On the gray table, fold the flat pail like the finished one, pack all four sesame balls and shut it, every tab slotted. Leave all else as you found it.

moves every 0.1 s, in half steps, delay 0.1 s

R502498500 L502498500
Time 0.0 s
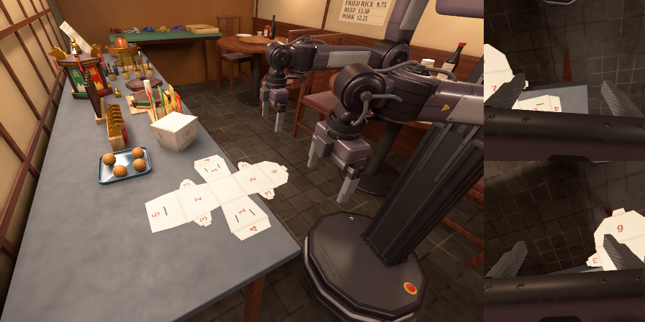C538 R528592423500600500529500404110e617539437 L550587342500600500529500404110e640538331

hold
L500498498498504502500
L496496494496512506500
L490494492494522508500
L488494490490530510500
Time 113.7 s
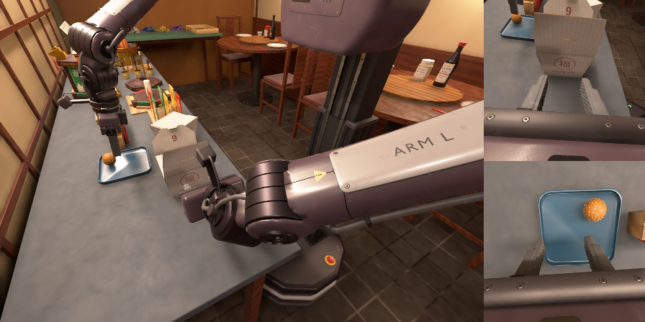C538 R403599389488599495451499587056e451490442 L478588340457547577588500548046e571508283

R438518548496500504500
R462510530
R490502510
hold
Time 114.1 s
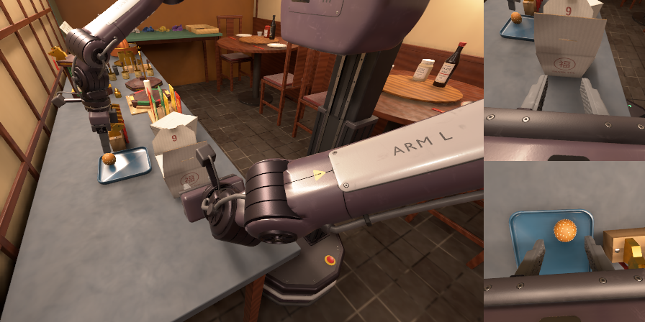C538 R392603396487599493452500588056e452494443 L477588340457547577588500548046e571508283

hold
hold
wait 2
R504498500
hold
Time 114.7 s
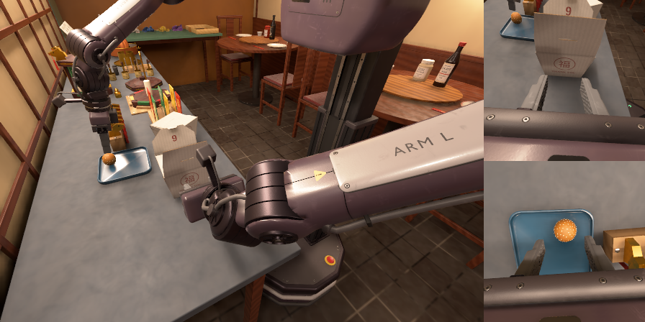C538 R392603396486599493452500588056e452494443 L478588340457547578588500548046e571508283

hold
hold
R500522504
R496544504
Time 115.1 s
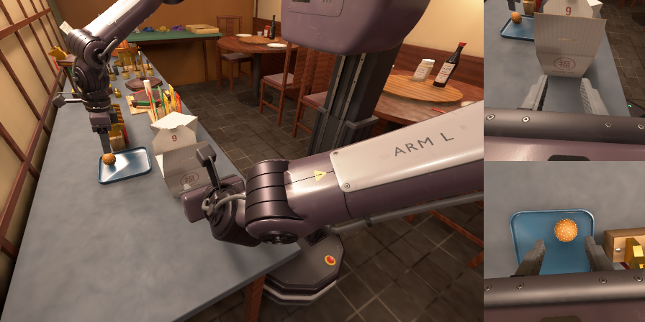C538 R392603396486599493452500588056e452494443 L478588340457547578588500548046e571508283

R496546500
R496534498
R498530500
R500528502
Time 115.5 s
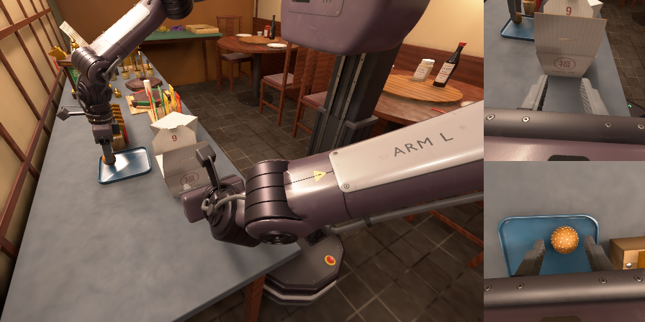C538 R391613396487599493452500588056e455503436 L477588340457547578588500548046e571508283

R502516502
hold
hold
R504496504500500502497
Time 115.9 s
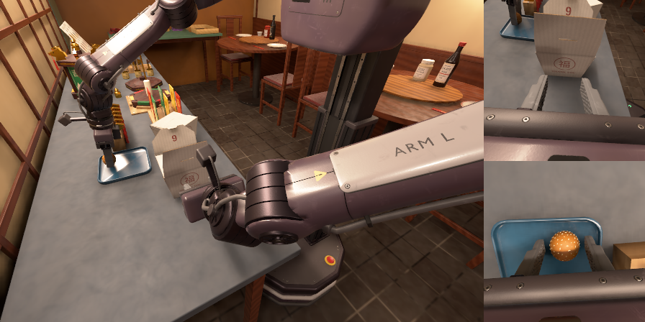C538 R390617395486599493452500588056e458508431 L478588340457547578588500548046e572508283

hold
hold
R506498502500500500497
R506498502500500500497
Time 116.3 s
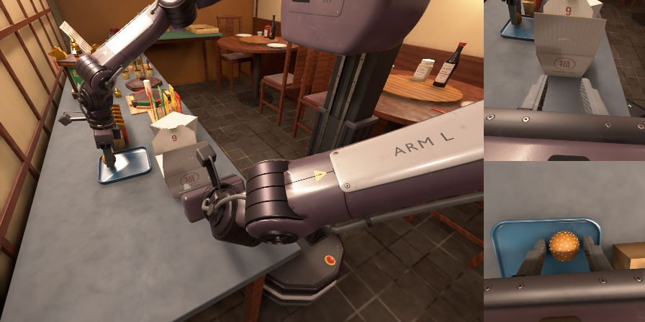C538 R390616396486599493452499588051e458507432 L478588340457547578588500548046e572508283

R506496504500500500497
R504496504500500500497
R504496504500500500497
R506498504500500500497
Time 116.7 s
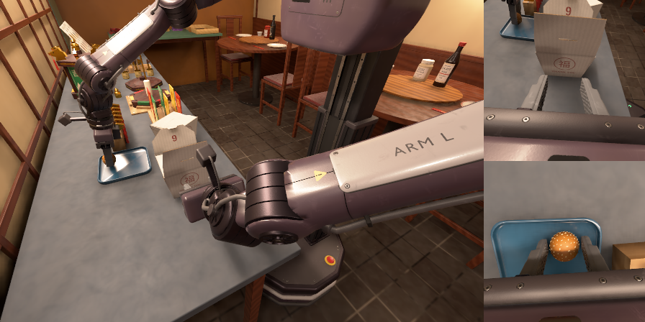C538 R390617395486599493452499588045e458508431 L478588340457547578588500548046e571508283

R506496504500500500497
R506496502500500500497
R504496502498500500497
hold
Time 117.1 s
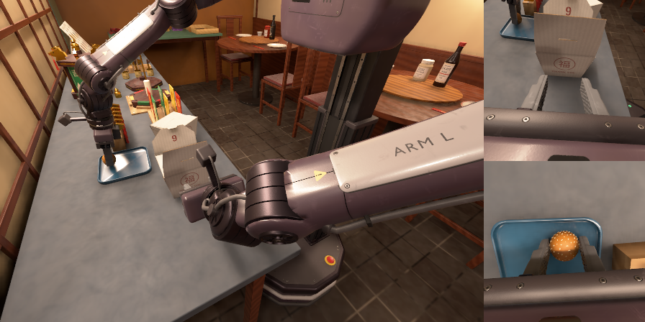C538 R390616395486599493452499587041e458508431 L478588340457547578588500548046e571508283

R506498504500500500497
hold
R506498504500500500497
hold
R506498504500500500497
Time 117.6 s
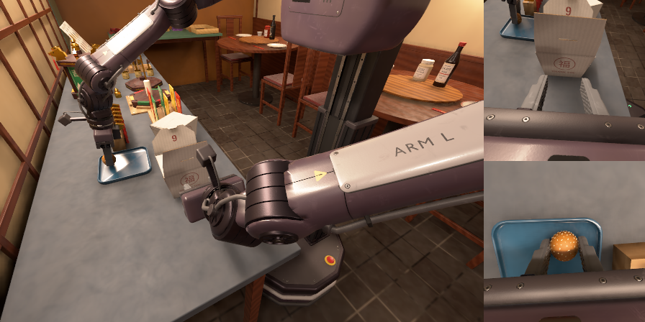C538 R390616395486599493451499587038e458508431 L478588340457547578588500548046e571508283

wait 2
R508470506
R514440506
R526430496500500500500
R544438480502500498500
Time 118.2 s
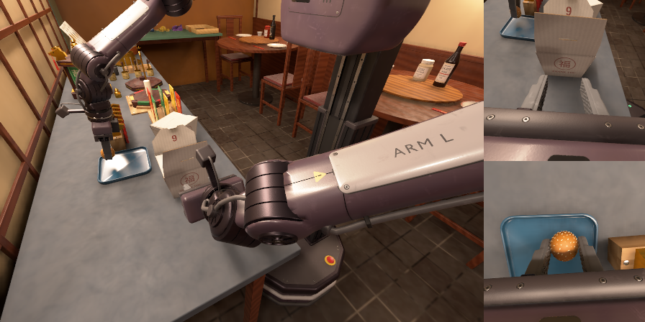C538 R392609396486599493452499588038e454501438 L477588340457547578588500548046e571508283

R562452462504500496500e494460502
R576464450504500496500
R582472444504500496500
R582472444504500496500
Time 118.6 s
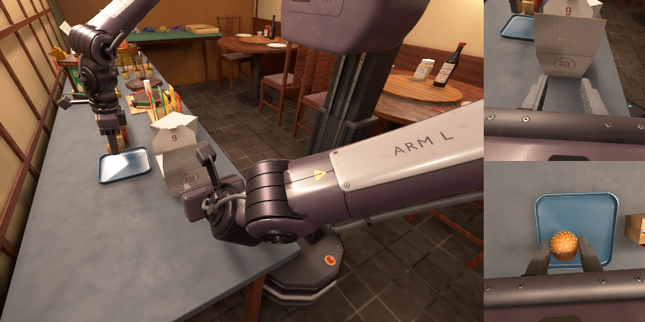C538 R406599387488599495451498587038e451491443 L478588340457547578588500548046e571508283

R582472446504500496500
R582472448504500496500
R582472446504500496500
R582472448504500494500
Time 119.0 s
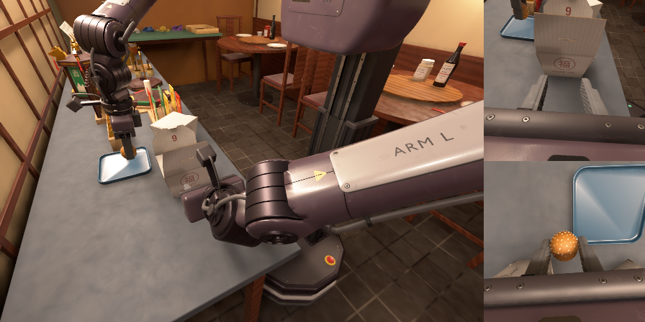C538 R424593374491600498451497587038e452488438 L478588340457547578588500548046e571508283

R586474458504500494500
R590478474504500496500
R588488500504500496500e502494488
R584496522504500496500
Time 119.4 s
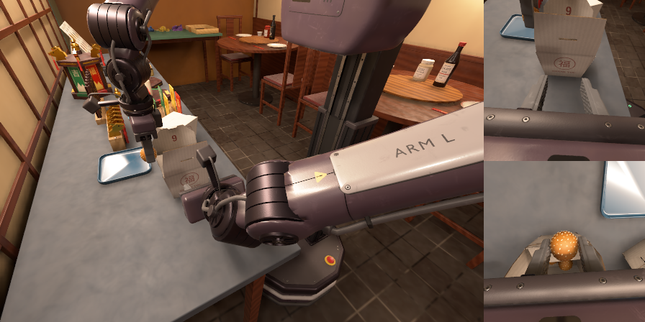C538 R443588366494600502451496587038e453487432 L478588339457547578588500548046e571508283

R578500536504502496500
R572502538504500496500
R544502526502500496500
hold
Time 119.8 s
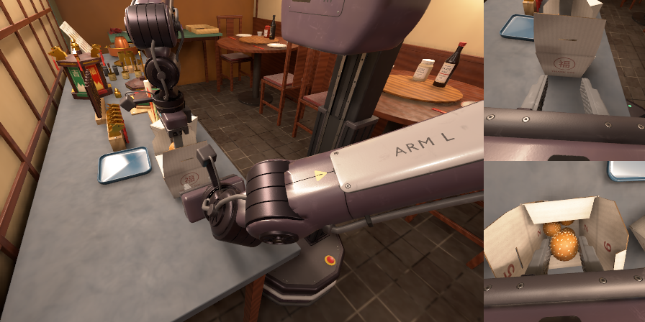C538 R459589373496600505451494587038e452487435 L478588340457547578588500548046e571508283

R502500502
hold
hold
hold
hold
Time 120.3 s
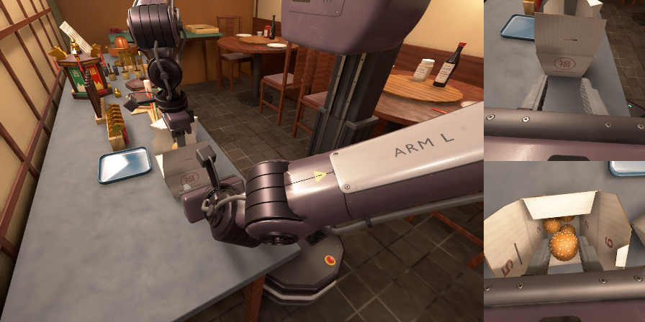C538 R459589373497600505452495587038e452487436 L478588340457547578588500548046e571508283

hold
R498500502
hold
hold
hold
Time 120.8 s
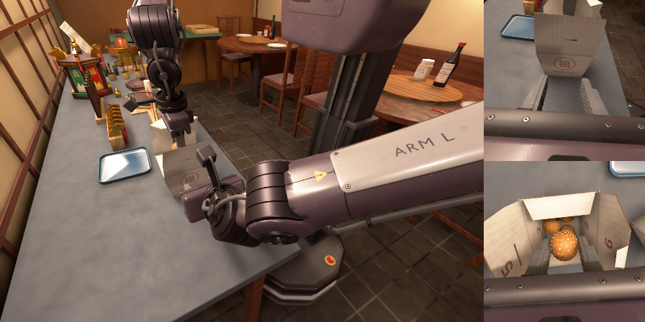C538 R459589373497600505452495587038e452487436 L478588340457547578588500548046e571508283

R504524502
R504550500
R502564500498500498500
R500564502
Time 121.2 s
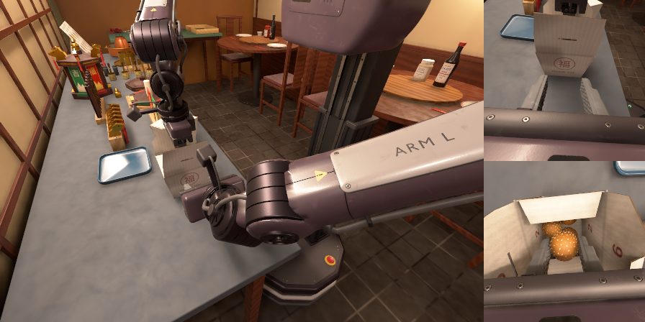C538 R460596373498600505452495587038e453491434 L478588340457547578588500548046e571508283

R502554506
R506540508498500500512
R506520506
hold
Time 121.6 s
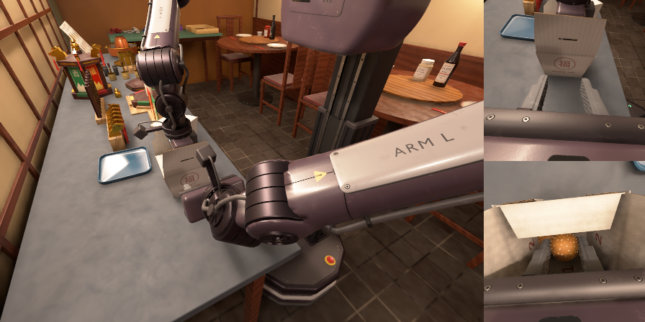C538 R460607373499600504452496587038e454497433 L478588340457547578588500548046e571508283

hold
hold
hold
hold
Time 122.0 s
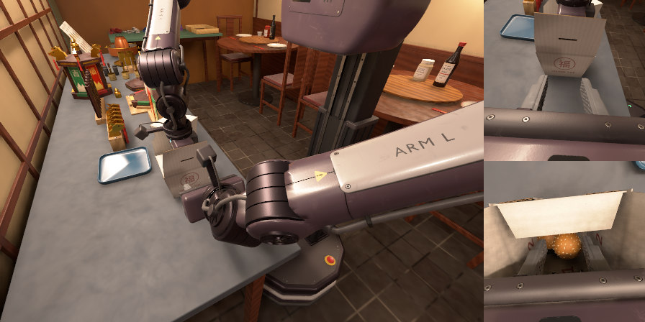C538 R460608373498600503452496587050e454498433 L478588340457547578588500548046e571508283

hold
R502454500 L496498512
R502410498502500502500e490448504 L492498522
R502394498e490440504 L490498528
R502396502502500500482e492446508 L490498528
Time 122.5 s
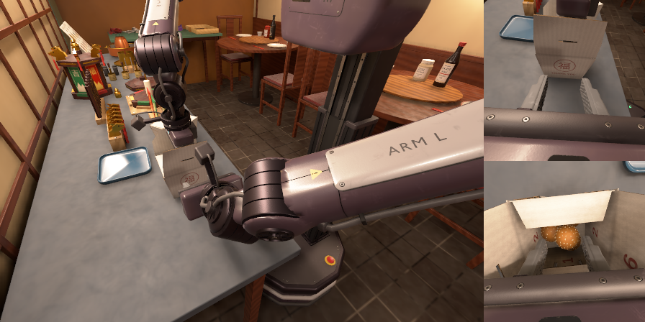C538 R460598373498600504452496587050e453492434 L477588342457547578588500548046e570508283

R494398506e494434512 L488498526e490504504
R482406514500500496500e498416514 L488498526e484510506
R462434530496500484500e498430538 L488500526
R446464542492498472500 L490500526
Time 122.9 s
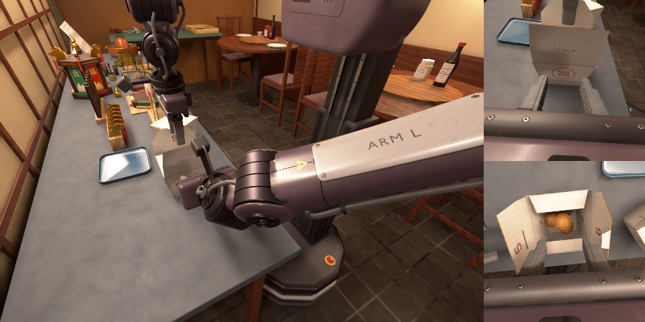C538 R459576374498600504452495587050e451477438 L474588347457547578588500548046e568510284

R438490550488498468500 L488498526
R444512548490500472500 L488498528
R472538530494500484500 L490500526
R500552510 L492498522
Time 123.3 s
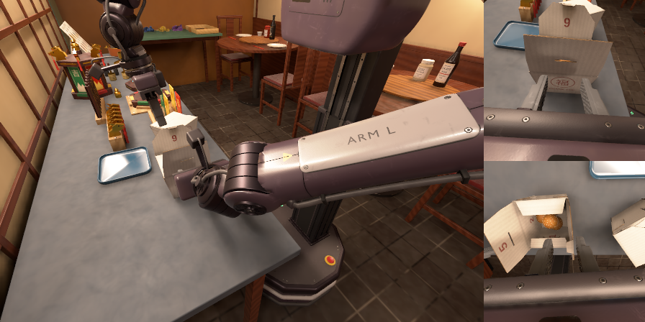C538 R446573383520598498452512587032e450474451 L471588353457547577588500548046e565512286

R510536500 L496498512
hold
R504500500
hold
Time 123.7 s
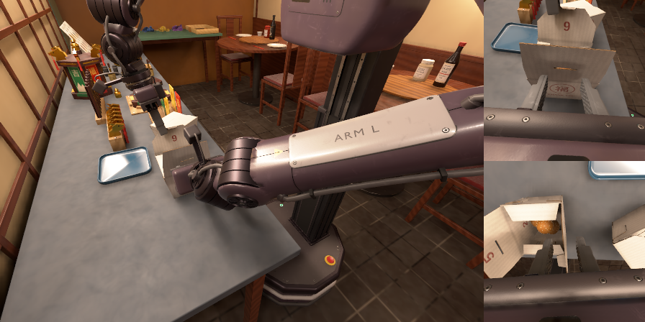C538 R446580384522598497452514587032e450478451 L470588355457547578588500548046e563513286

hold
R500498500
R504514500 L502498502
R512542498 L500498504
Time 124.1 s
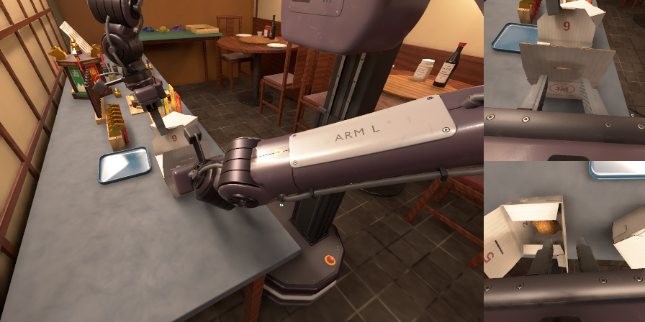C538 R446580384522598497452514587032e450478451 L470588356457547577588500548046e563513286

R516562500 L500498506500498500500
R516562500502500500500 L498498506
R514554500 L498498508
R512542500 L498498508
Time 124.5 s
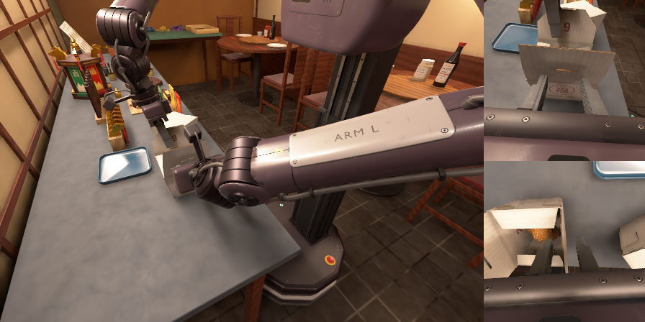C538 R448592384522598498452513587032e450485447 L469588356457547577587500549046e563513287

R508526500500498502468 L500498506
R504510500 L500498506
L496498514
L490498524
